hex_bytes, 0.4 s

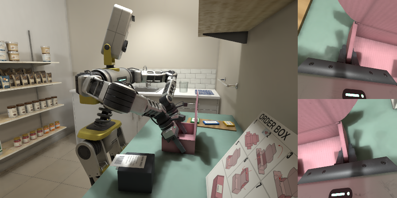R 153 383 717, 54 83 -14, -25 0 -97, 9. L 208 384 936, 53 84 -13, -24 0 -97, 10. Base. Camera 405, 0 20 98, 100 0 0

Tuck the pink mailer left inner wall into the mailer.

80B7F67ED800800800F54800800800800800800EC4800800800
